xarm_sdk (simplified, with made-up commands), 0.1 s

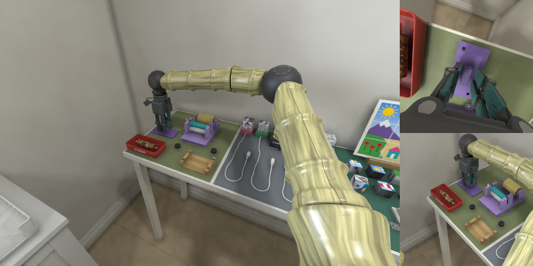R 878 -191 36, 0 0 -100, 64 -77 0, 30. Base. Head -25 34. Camera 131 -38 497, 75 -35 -56, -42 -91 0
arm.set_servo_cartesian([877.7, -191.3, 35.5, -179.9, 0.0, 39.6])
arm.set_gripper_position(228)
base.move(0.0, 0.0, 0.0)
head.move(-25.1, 34.0)

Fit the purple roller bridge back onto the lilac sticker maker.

arm.set_servo_cartesian([877.9, -191.7, 27.1, -180.0, -0.1, 39.6])
head.move(-25.0, 34.0)
